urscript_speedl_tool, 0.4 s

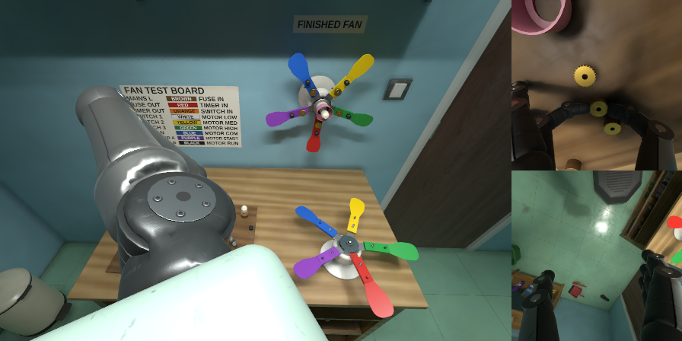R 540 333 -120, 0 100 0, -44 0 90, 126, tips 0 -75 145, 23 74 147, 0 74 147, -23 74 147. L -170 776 470, 3 100 -1, -79 3 61, 20, tips 0 22 129, 23 -98 133, 0 -15 130, -23 -98 133. Base. Head 64 42. Camera 786, 0 67 74, 100 0 0

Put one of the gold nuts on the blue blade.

speedl(in_tool([0.000, 0.000, 0.000, 0.00, 0.00, 0.00]), a=5) # right
rq_move(0) # right
set_thumb([0.000, 0.000, 0.000]) # right
set_index([0.000, 0.000, 0.000]) # right
set_middle([0.000, 0.000, 0.000]) # right
set_ring([0.000, 0.000, 0.000]) # right
speedl(in_tool([-0.007, -0.008, -0.067, 0.00, 0.00, 0.04]), a=5) # left
rq_move(246) # left
set_thumb([0.000, -0.004, -0.002]) # left
set_index([0.000, 0.016, 0.011]) # left
set_middle([0.000, 0.000, 0.000]) # left
set_ring([0.000, 0.020, 0.016]) # left
set_base([0.000, 0.000, 0.000])
set_head([0.00, 0.00])
